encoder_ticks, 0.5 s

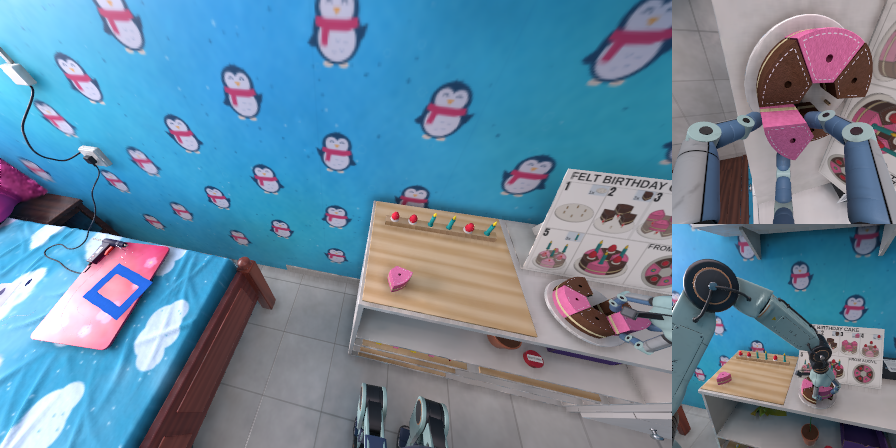R joints 51 20 106 28 32 -42, 352 -401 79, 27 -16 -95, 84 -45 31, 53, tips 0 -35 146, 30 17 147, -30 16 146. Torso joints 149. Base. Camera 58 226 615, 63 14 -77, 21 -98 0
2625,2280,3251,2366,2415,1568,53,0,-35,146,30,17,147,-30,16,146,149,0,0,2048

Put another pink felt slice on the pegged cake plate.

2620,2300,3258,2385,2390,1549,38,0,-32,145,27,15,145,-27,16,146,149,0,0,2048
